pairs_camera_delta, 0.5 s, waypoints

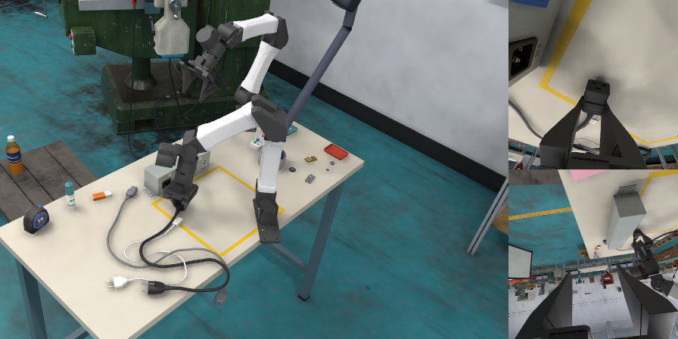R -216 -263 1887, -54 83 -12, 80 47 -39, 75. L -236 114 1712, -26 88 39, 95 31 -8, 33. Camera 2039, 13 -78 -61

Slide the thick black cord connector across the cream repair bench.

R: rotation rx=+0.0 ry=+0.0 rz=-0.1 | L: position x=+4 y=+0 z=+0 grip=-5
